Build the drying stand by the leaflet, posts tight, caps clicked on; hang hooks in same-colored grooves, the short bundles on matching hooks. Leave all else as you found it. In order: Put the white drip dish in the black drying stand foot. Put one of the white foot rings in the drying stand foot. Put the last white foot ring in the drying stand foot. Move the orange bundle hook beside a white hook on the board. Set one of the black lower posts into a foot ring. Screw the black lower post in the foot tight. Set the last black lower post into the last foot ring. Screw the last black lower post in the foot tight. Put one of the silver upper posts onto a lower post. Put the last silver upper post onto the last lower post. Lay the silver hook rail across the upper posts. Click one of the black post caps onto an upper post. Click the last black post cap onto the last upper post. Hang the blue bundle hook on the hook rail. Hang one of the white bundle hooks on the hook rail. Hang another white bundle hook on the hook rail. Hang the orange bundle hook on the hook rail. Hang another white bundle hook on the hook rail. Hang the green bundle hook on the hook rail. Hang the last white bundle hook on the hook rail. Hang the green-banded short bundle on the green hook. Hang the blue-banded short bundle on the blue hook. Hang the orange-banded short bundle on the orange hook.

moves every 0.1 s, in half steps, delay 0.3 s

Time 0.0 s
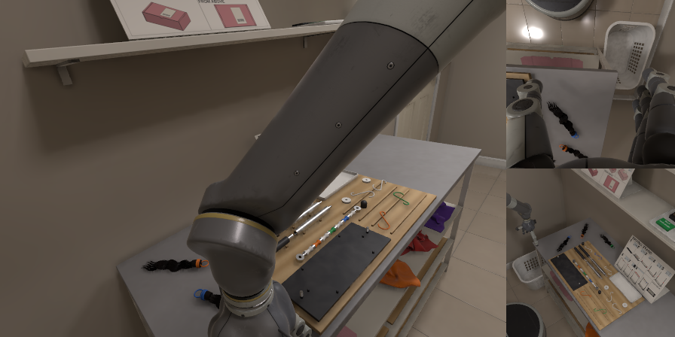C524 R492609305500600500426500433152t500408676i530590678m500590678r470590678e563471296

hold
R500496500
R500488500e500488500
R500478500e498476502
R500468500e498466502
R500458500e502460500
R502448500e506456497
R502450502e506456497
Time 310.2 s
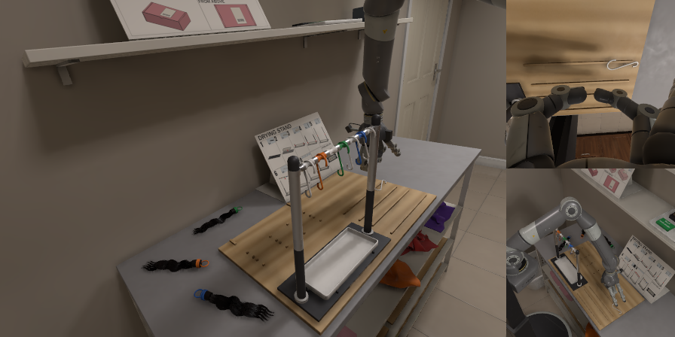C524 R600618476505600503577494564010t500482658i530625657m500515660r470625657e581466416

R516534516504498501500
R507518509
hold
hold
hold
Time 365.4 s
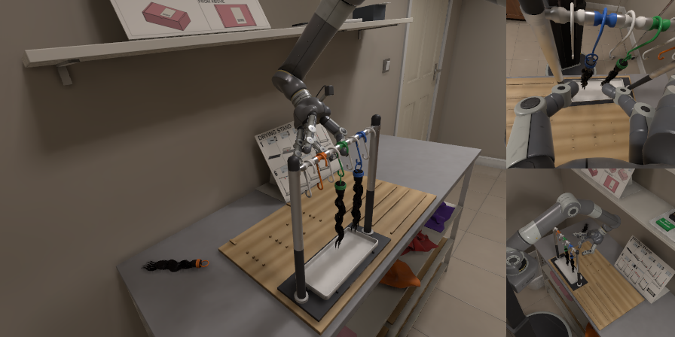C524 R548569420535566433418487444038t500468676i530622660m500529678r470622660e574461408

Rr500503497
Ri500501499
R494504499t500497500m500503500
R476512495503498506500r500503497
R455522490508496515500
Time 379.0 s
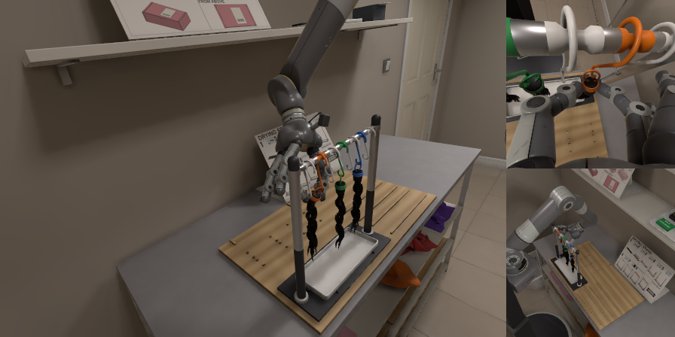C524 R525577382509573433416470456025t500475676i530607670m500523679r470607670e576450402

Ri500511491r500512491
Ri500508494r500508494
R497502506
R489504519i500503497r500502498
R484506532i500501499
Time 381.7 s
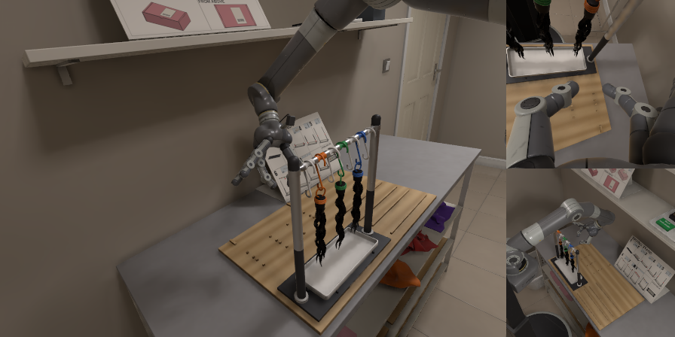C524 R509582410508573433415470457038t500469676i530625657m500530679r470622659e568473411

done
